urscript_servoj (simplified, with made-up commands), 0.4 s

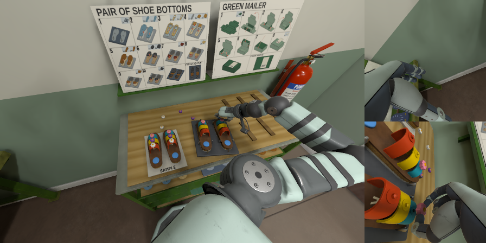R joints 93 128 94 127 51 -2 -119, 301 -507 960, 19 -30 -93, 92 39 6, 8, tips 14 24 90, 16 52 92, 6 37 54, -8 35 48. L joints 157 -10 -54 118 -51 -13 -13, 449 356 1106, 0 0 -100, -100 0 0, 81, tips 13 10 103, 18 -89 104, 3 -89 105, -11 -90 102. Torso joints 724. Base. Head -41 49. Camera 111 -53 1454, 49 -43 -76, -66 -75 0
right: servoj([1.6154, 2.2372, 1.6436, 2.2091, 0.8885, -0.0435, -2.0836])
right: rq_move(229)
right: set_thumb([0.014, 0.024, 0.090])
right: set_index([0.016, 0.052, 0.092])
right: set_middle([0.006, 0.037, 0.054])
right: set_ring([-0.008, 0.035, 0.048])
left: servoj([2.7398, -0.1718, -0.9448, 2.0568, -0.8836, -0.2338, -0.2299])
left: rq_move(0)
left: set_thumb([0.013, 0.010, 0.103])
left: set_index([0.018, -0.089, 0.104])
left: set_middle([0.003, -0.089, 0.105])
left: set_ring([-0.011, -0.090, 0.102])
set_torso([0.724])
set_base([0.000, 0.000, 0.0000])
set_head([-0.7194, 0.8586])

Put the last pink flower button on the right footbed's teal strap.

right: servoj([1.6201, 2.2336, 1.6000, 2.1959, 0.8596, -0.0289, -2.1072])
right: rq_move(241)
right: set_thumb([0.014, 0.025, 0.089])
right: set_index([0.016, 0.048, 0.090])
